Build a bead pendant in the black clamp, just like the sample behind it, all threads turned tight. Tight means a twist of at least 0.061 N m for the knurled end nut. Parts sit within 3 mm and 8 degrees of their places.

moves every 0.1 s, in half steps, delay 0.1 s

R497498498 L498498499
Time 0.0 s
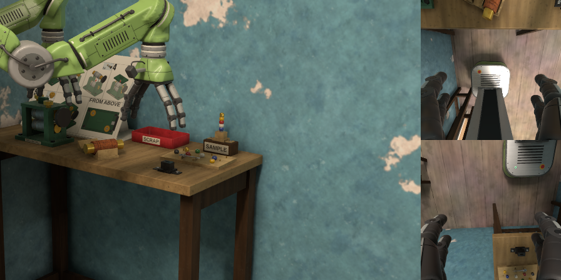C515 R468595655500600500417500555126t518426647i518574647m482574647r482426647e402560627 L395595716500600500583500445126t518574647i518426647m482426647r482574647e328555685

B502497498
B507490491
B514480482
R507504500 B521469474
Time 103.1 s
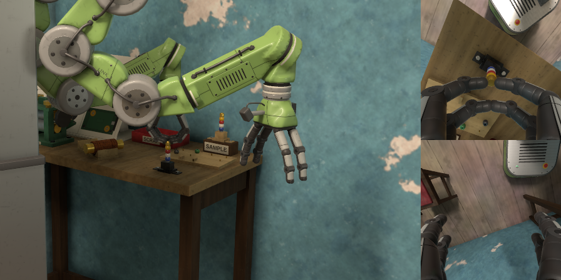C515 R536608604500600500440500580126t518426647i518574647m482574647r482426647e464573598 L474629728501600500401501514008t518512630i518488630m482495631r482507630e412588687

L512500492500612500500t500492496i500512494m500512493r500488493
L511500488500612498500
L509500486500612498500t500491495i500514493m500513492r500487492
L505500485500612500500i500515492m500514491r500486492
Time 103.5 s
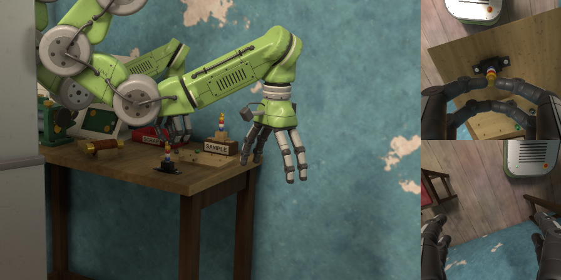C515 R536608604500600500440500580126t518426647i518574647m482574647r482426647e464573598 L477629726501600499444501583007t518511631i518488631m482495631r482507631e413585687

L501500484500612500500t500490494i500515491m500515490r500485491
L499500484500610498500
L497500485500596498500t500489493i500517490m500516489r500484489
L494500489500574498500
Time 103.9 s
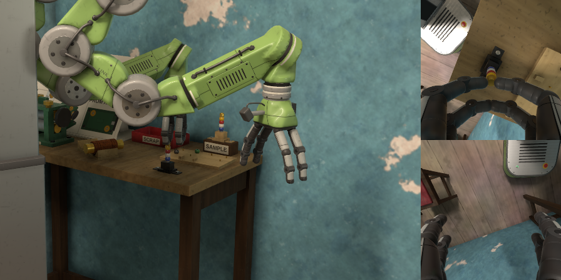C515 R536608604500600500440500580126t518426647i518574647m482574647r482426647e464573598 L478629723500600499512501599007t518511631i518488631m482495631r482506631e412582686

L495500495500542500500i500518489m500518488r500483488
L497500497500514500500t500488492i500519488m500518487r500482487
hold
hold
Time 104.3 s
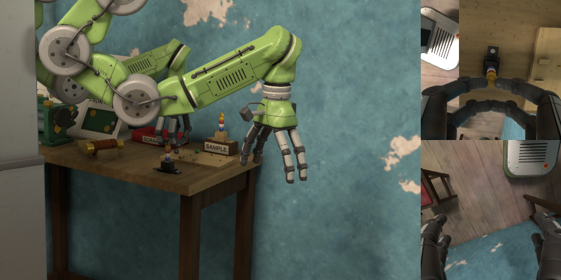C515 R536608604500600500440500580126t518426647i518574647m482574647r482426647e464573598 L477629721500600499545501589007t518511631i518488631m482495631r482507631e411581685

L497500497500522500500
L493500494500546500500
L492502492500560500500
L492500492500568500500
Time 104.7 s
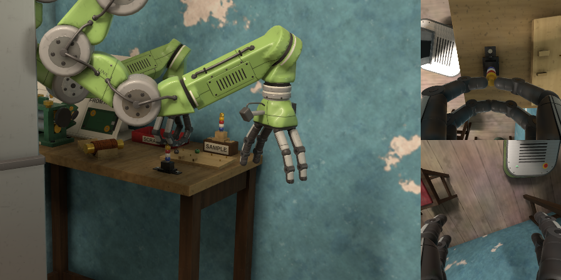C515 R536608604500600500440500580126t518426647i518574647m482574647r482426647e464573598 L476629721500600499563501577007t518511631i518488631m482495631r482507631e411580684

L489500494500570500500
L489500494500568500500
L489500495500564500500
L490500498500562498500
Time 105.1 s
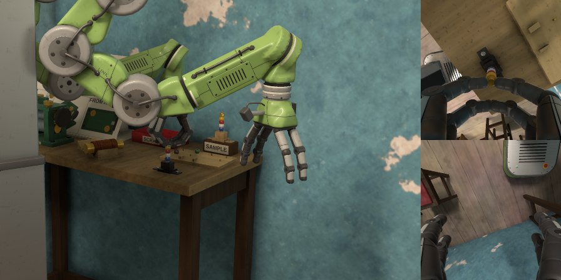C515 R536608604500600500440500580126t518426647i518574647m482574647r482426647e464573598 L475629719499600500590501543007t518511631i518488631m482495631r482507631e409578683

L490500498500560500500
L490500498500558500500
L490500500500554500500
L489500502500552500500
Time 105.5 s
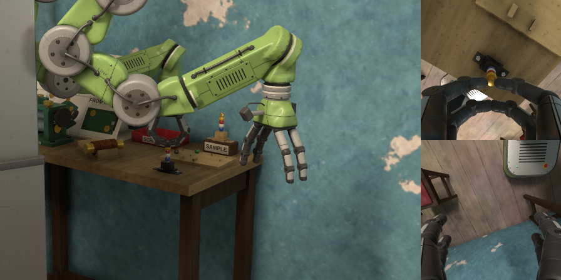C515 R536608604500600500440500580126t518426647i518574647m482574647r482426647e464573598 L473629719499600500600501495007t518511631i518488631m482495631r482507631e407576682

L489500502500550500500
L491500502500546500500
L491500502500544500500
L493500503500542500500
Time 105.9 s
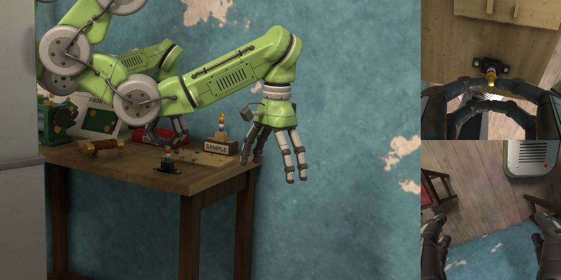C515 R536608604500600500440500580126t518426647i518574647m482574647r482426647e464573598 L471629719499600500592501460007t518511631i518488631m482495631r482507631e405575681

Re500502500 L493500503500540500500e496484499
L493500503500536500500
L495502503500534500500
L495500503500530500500
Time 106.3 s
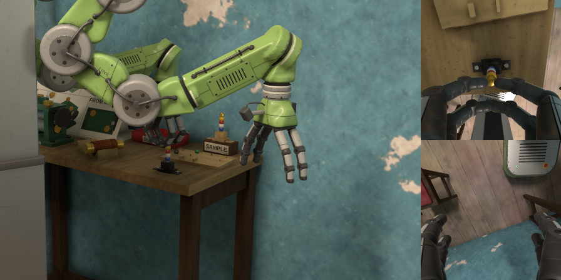C515 R536608604500600500440500580126t518426647i518574647m482574647r482426647e464573598 L470629720499600500577501436007t518511631i518488631m482495631r482507631e404572681

L496500501500518500500
hold
L498500500500502500500
hold
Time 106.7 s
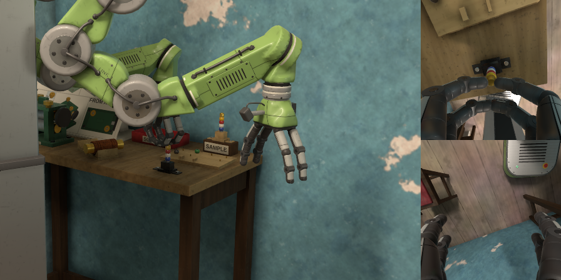C515 R536608604500600500440500580126t518426647i518574647m482574647r482426647e464573598 L470629720499600500569501428007t518511631i518488631m482495631r482507631e404572681

hold
Lt500491494i500515491m500514490r500486491
Lt500497498i500506497m500505497r500495497
Lt500501500i500499500m500499500r500501500
hold
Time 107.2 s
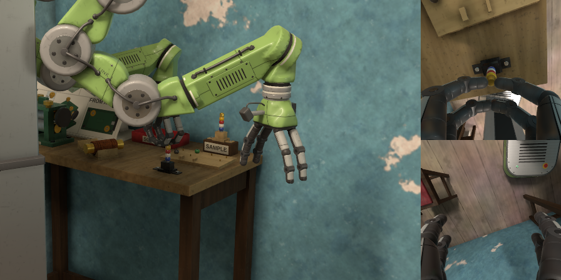C515 R536608604500600500440500580126t518426647i518574647m482574647r482426647e464573598 L470629720499600500569501428008t518512631i518488631m482495631r482507631e404572681

Lt500502500i500498500m500498500r500502500
Lt500503500i500497500m500498500r500502500
L498500500t500506500i500494500m500493500r500507500
Li500494500m500490500r500508500
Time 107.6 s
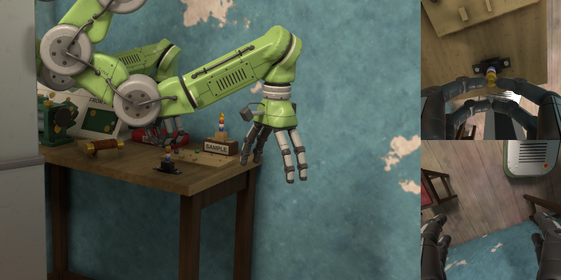C515 R536608604500600500440500580126t518426647i518574647m482574647r482426647e464573598 L470629720499600500569501428012t518514631i518486631m482493631r482509631e404572681

Lt500502500i500497500
Lt500499500i500501500
hold
Li500501500
hold
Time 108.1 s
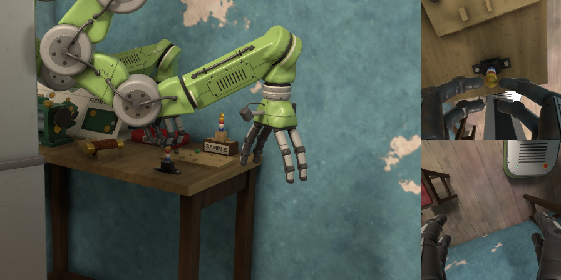C515 R536608604500600500440500580126t518426647i518574647m482574647r482426647e464573598 L470629720499600500569501427018t518517631i518483631m482483631r482517631e404572681

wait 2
L498492500t500505500i500495500m500495500r500505500
L498482500t500511500i500489500m500489499r500511499e502504500
L498462500e503500503
L498444500i500494500e505492503
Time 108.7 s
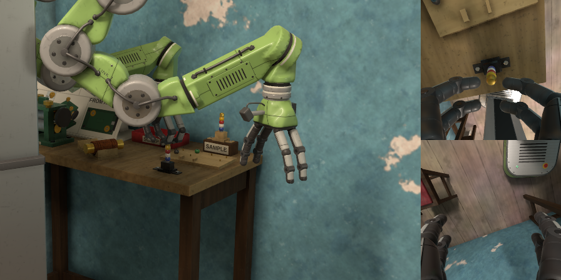C515 R536608604500600500440500580126t518426647i518574647m482574647r482426647e464573598 L470626720499600500569501427033t518525631i518476631m482476631r482523631e404572681

L498430500r500503500e509486506
L498430500e511484506
Re500502500 L498442500e511482506
L498462500e507486504
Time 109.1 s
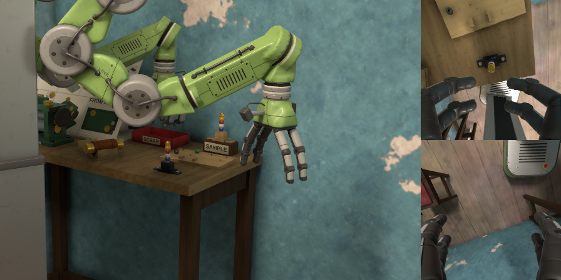C515 R536608604500600500440500580126t518426647i518574647m482574647r482426647e464573598 L470614720500600501569501427040t518528631i518473631m482472630r482528630e406570682

L498482498
hold
hold
hold
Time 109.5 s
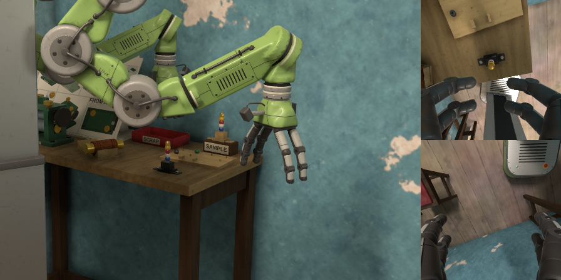C515 R536608604500600500440500580126t518426647i518574647m482574647r482426647e464573598 L470609720499600500569501427040t518528631i518472631m482472630r482528630e407568682

L498498500
hold
hold
hold
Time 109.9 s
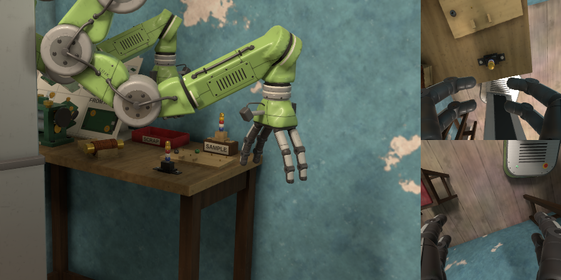C515 R536608604500600500440500580126t518426647i518574647m482574647r482426647e464573598 L470609720499600500569501427040t518528631i518472631m482472630r482528630e407568682

hold
hold
hold
hold
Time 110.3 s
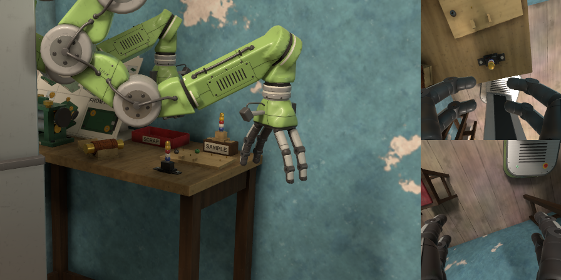C515 R536608604500600500440500580126t518426647i518574647m482574647r482426647e464573598 L470609720499600500569501427040t518528631i518472631m482472630r482528630e407568682

done
